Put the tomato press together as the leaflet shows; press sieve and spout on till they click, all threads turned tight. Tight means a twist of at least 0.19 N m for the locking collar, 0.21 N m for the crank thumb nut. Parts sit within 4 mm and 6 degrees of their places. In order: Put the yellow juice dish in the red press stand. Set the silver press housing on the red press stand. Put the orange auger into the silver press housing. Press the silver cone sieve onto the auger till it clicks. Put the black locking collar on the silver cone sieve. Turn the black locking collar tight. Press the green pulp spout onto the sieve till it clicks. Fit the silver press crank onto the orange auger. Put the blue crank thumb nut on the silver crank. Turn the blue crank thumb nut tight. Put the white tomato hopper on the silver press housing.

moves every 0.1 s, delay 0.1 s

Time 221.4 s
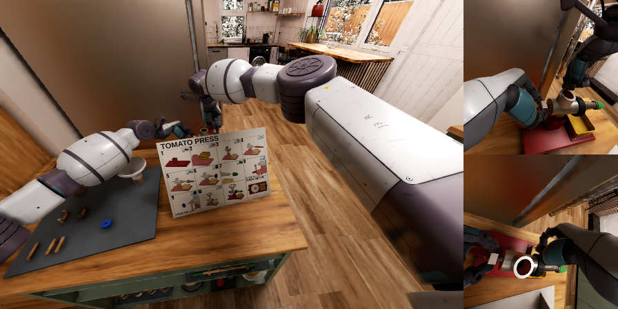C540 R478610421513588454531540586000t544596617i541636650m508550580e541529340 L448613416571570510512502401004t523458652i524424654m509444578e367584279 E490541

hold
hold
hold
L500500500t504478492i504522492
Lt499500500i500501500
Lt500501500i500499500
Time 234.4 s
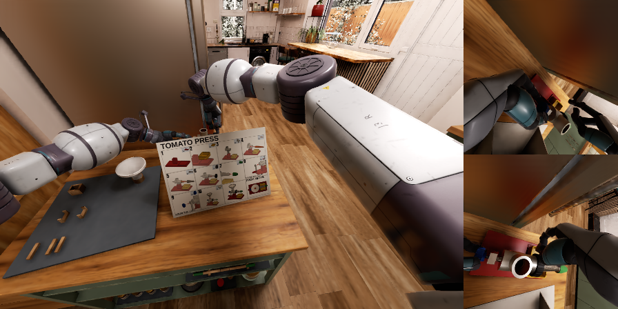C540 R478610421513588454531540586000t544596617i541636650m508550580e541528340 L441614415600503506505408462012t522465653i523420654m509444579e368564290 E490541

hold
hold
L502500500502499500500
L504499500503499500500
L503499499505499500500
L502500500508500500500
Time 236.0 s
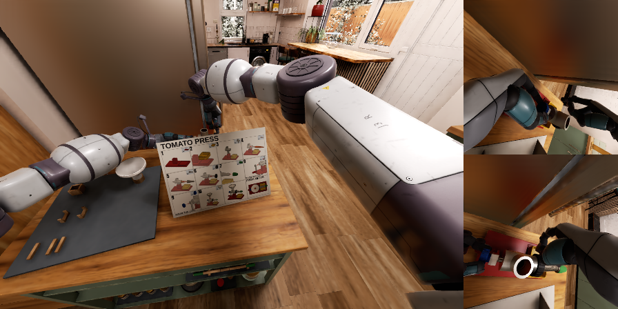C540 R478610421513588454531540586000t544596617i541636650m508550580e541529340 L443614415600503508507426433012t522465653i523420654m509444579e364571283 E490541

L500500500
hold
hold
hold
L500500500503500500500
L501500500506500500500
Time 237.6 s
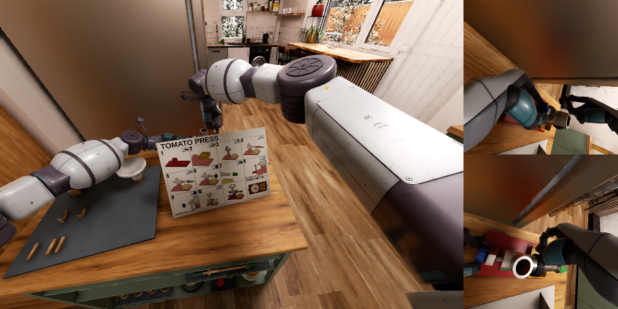C540 R478610421513588454531540586000t544596617i541636650m508550580e541529340 L442614415600502508507434425012t522465653i523420654m509444579e364576280 E490541

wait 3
Lt500493498i501508498
Lt501500500i500501500
Lt500501500i500499500
hold
L500500500t500501500i500500499
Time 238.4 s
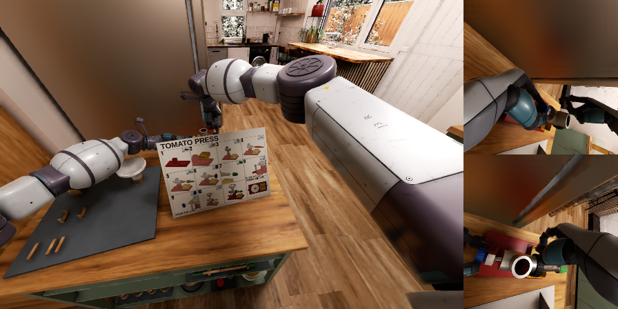C540 R478610421513588454531540586000t544596617i541636650m508550580e541529340 L441614416600502508507434425015t522466653i523418655m509444579e364576280 E490541

Li500499500
Lt500504500i500497500
Lt500503500i500497500
hold
Lt500501500m500501506
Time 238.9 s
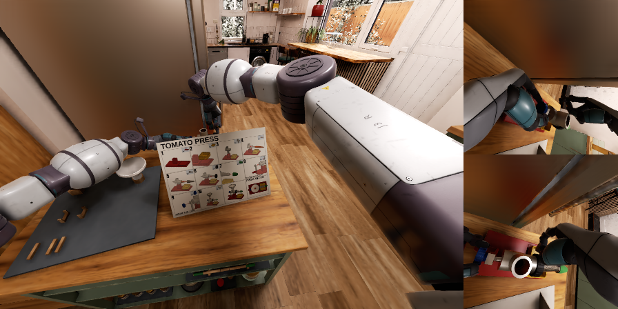C540 R478610421513588454531540586000t544596617i541636650m508550580e541529340 L441614416600502508507434425020t522469653i523414654m509444579e364576280 E490541

L502503496499500502500t500501500m500502509
L505508490498500505500m500502509
L506504488497500507500m500500507
L506493490496500507500m500499505
L503484497497500506500m500500503e493473504
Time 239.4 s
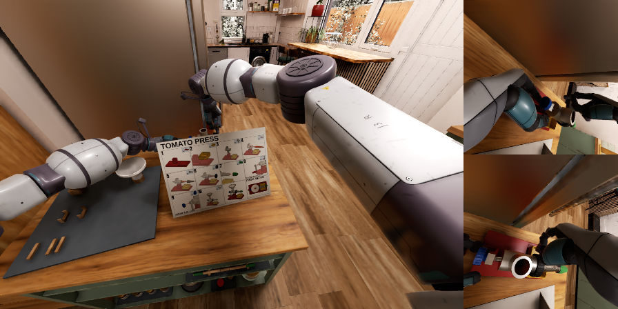C540 R478610421513588454531541586000t544596617i541636650m508550580e541529340 L443616412599510508512432428020t521470653i523414654m509446590e362573279 E490541

L499485506m500500502e500481507
L498485511i500502500
L498481512
L497493512i501508499
L497514516i501508499
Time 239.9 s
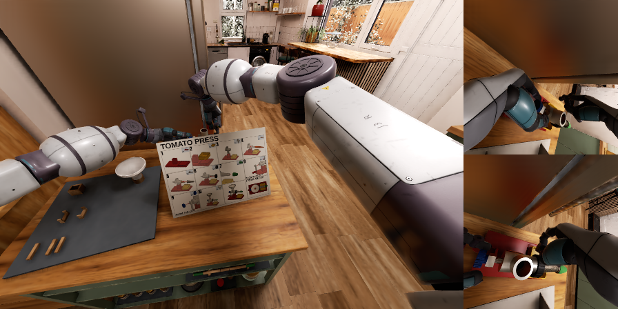C540 R478611421513588454531541586000t544596617i541636650m508550580e541529340 L443608415599514508515431429022t521470653i522409655m509446592e361564282 E490541

L498525512i501505499
L499522500i500501500
L498516491i500498500
L499517488t498498500e495506493
L502508485t496496500e491499491
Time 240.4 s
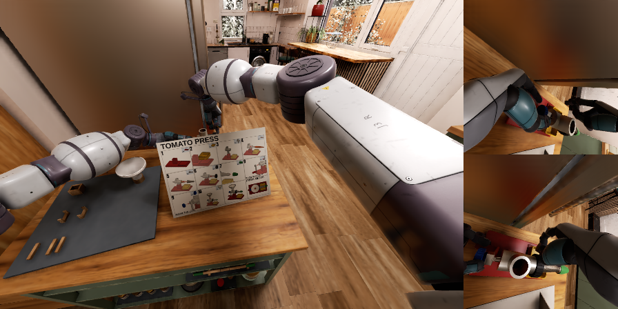C540 R478610421513588454531540586000t544596617i541636650m508550580e541529340 L442617417599513507515431429024t524475654i523414654m509446592e365570284 E490541

L506488480t497494499e482487486
L506476484t499497500e484482489
L502477498t501500500e495487499
L499480510e504491507
L499479513i501507500e505492508
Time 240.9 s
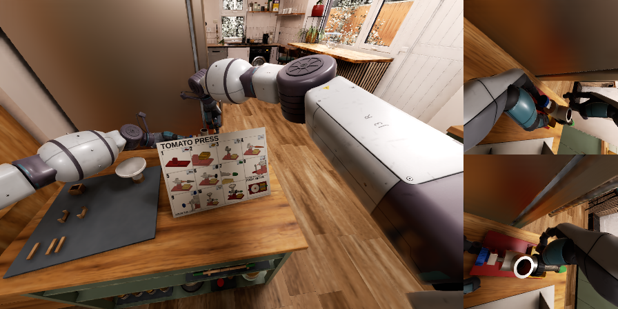C540 R478610421513588454531540586000t544596617i541636650m508550580e541528340 L443611412599514508515431429024t521470653i521405655m509446592e359565280 E490541

L498490516i502512500e509498510
L497517520i502512499e519514517
L497531516i500504499e519521514
L498527502i499499500e506515501
L498519491i499497500e495509492
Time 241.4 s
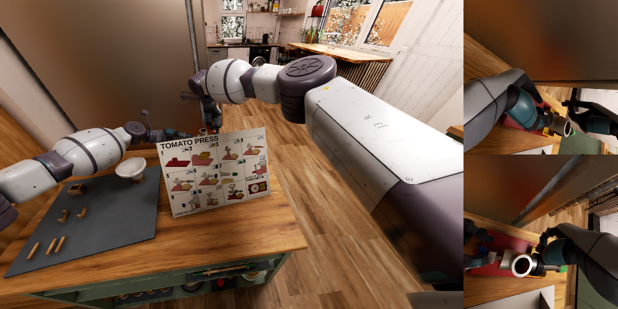C540 R478610421513588454531540586000t544596617i541636650m508550580e541529340 L442614420599514507515431429021t523472654i523416654m509446592e366568286 E490541

L499522486t497497499e494510491
L502512482t494494499e490503488
L508487478t495490498e481487484
L508471484t499496499e483479489
L502476497t501500500e494485499
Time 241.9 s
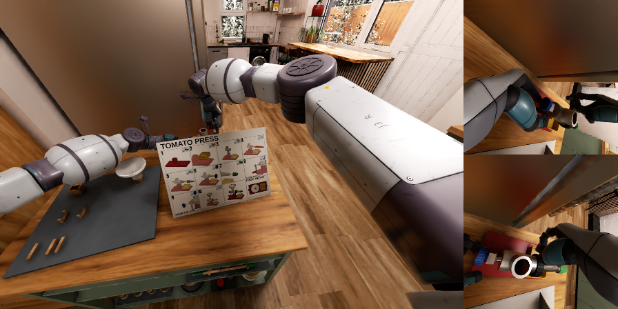C540 R478610421513588454531541586000t544596617i541636650m508550580e541528340 L444615411599513508515431429020t520470653i522413655m509446592e361568280 E490541

L497480509i500501500
L496479512
L496490516i501512499
L498516521i502512499
L499532516i500503499
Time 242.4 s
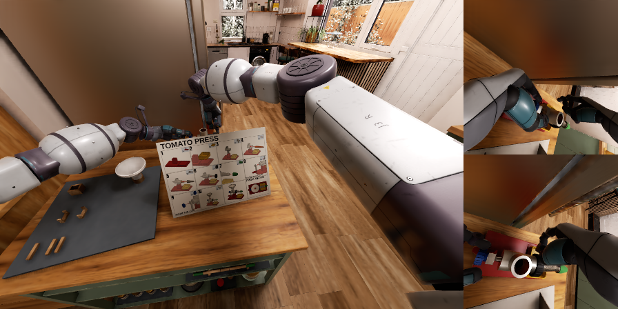C540 R478610421513588454531540586000t544596617i541636650m508550580e541528340 L442608417599514508515431429020t521470653i522414655m509446592e362564283 E490541

L499527502i500499500
L497521490e495507492
L497521486i500498501e494507491
L501511483t494493499i500499500e490501488
L508488478t495491499e481487484
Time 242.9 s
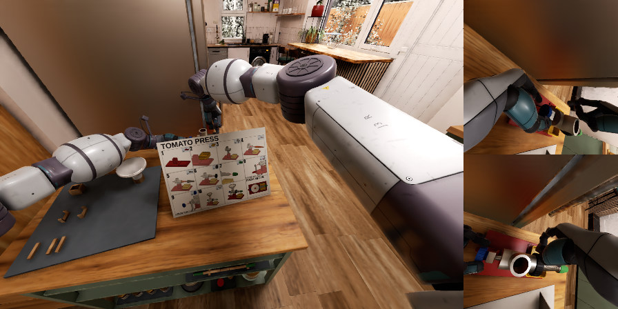C540 R478610421513588454531540586000t544596617i541636650m508550580e541529341 L442620417599514508515431429026t523476654i523414655m509446592e365571285 E490541

L509472484e482479488
L502475497t501500500e494485499
L497480508e503492507
L496478512e504491507
L497491516i502512499e509498510
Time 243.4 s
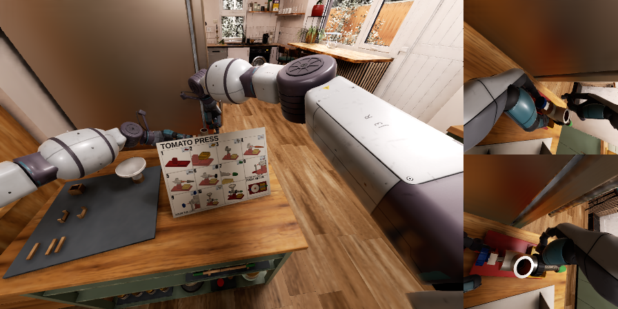C540 R478610421513588454531540586000t544596617i541636650m508550580e541528340 L443609413599514508515431429025t521470653i521404655m509446592e360564281 E490541

L498516521i501512499e519513516
L499532516i500504500e519521514
L499527502i500499500
L497519491
L497521486i500498500
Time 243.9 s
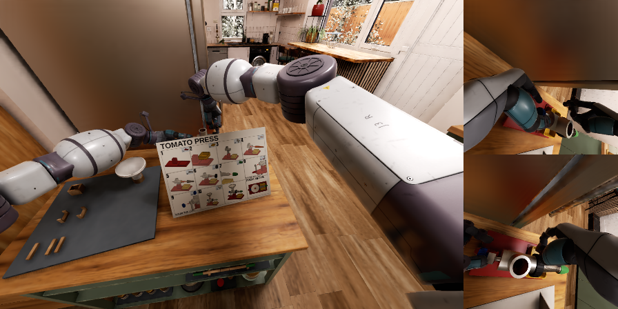C540 R478610421513588454531540586000t544596617i541636650m508550580e541528340 L442616419599513507514431429024t525475654i523415655m509446592e366569286 E490541

L500516485t495493499
L505499485t495490499
L506488488t498495499
L503492493t500499500
Lt501502500
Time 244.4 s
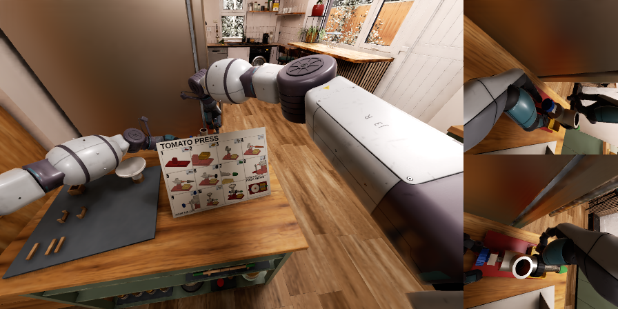C540 R478610421513588454531541586000t544596617i541636650m508550580e541528340 L444617412599514508515431429018t520469653i523414655m509446592e362569280 E490541

L500500500
hold
hold
hold
hold
L502493495
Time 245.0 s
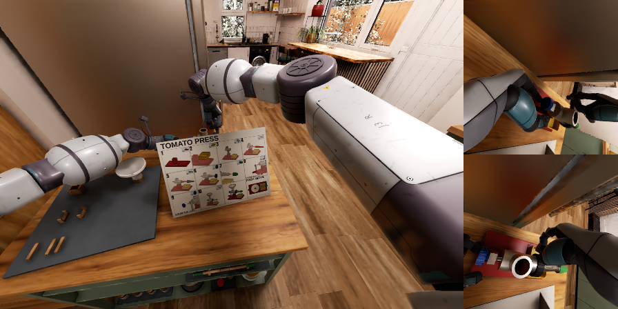C540 R478610421513588454531540586000t544596617i541636650m508550580e541528340 L444617412599514508515431429021t521471653i523414655m509446592e361569280 E490541

L504486492e492488495
L501483500e496487500
L498484509e503491506
L496481513e504492507
L495481513501500500500i501508499e504493506
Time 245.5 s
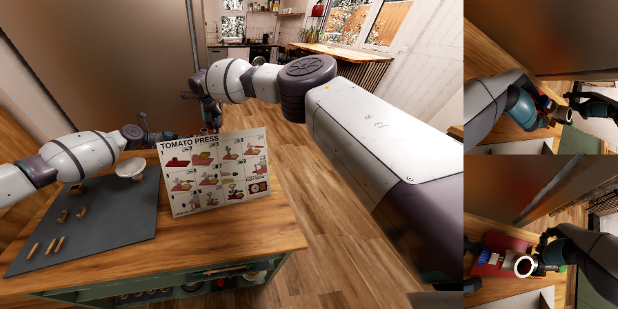C540 R478610421513588454531540586000t544596617i541636650m508550580e541528340 L444612412599514508515431429024t521471653i521407655m509446592e360565281 E490541

L497502517i501511499e513506513
L499525521i501508499e522518517
L500533510i500501500e515519509
L498524496i500498500
L497521488
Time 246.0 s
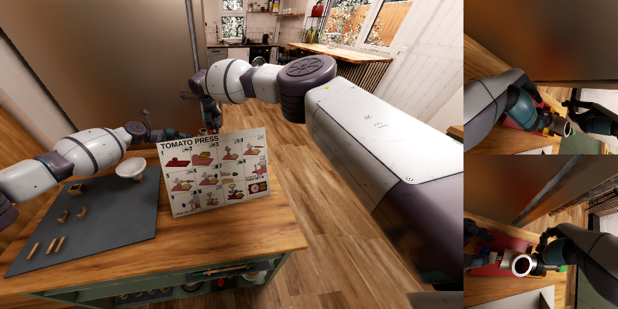C540 R478610421513588454531540586000t544596617i541636650m508550580e541529340 L443615420599514507515432429022t522473653i523416654m509446592e367569287 E490541

L499520485t496494499
L504501480t495489499
L510478478t497490499
L506472489t500498500e487479493
L499478504t501501500e499486504
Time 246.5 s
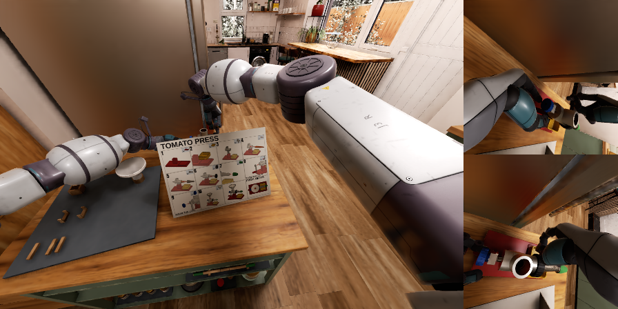C540 R478610421513588454531540586000t544596617i541636650m508550580e541529340 L443617413599514508515432429020t521470653i523414654m509446592e361568280 E490541

L496481511t501502501e504491508
L496482514t501502500i501508499
L497502519i501512499
L498526521i501509499
L500532509i500501500
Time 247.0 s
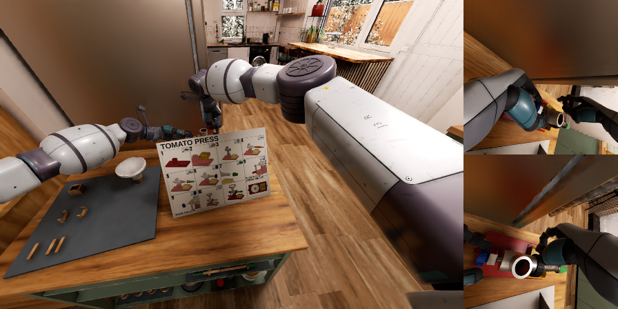C540 R478610421513588454531540586000t544596617i541636650m508550580e541529340 L443608418599514508515432429021t521471653i522413654m509446592e363565284 E490541

L498524495i500498500
L497521487
L499519485t494494499e493506491
L505500481t494490499e485492487
L510478479t496490499e479480485
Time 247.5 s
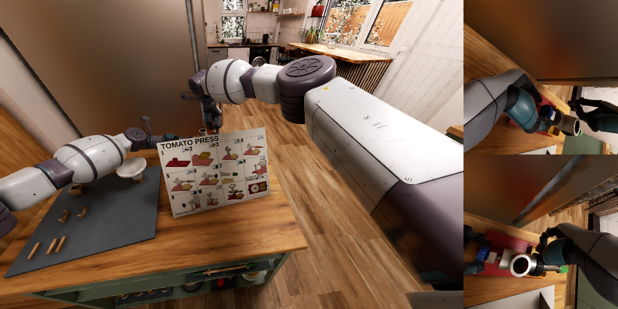C540 R478610421513588454531540586000t544596617i541636650m508550580e541529341 L442620417599514508515432429026t523477654i523414654m509446592e365572284 E490541

L506472489t500497500e487481493
L499479503t501501500e499489503
L496480511i500502500e504492507
L495482513i501508499e505493508
L497502519i502511499e514505513
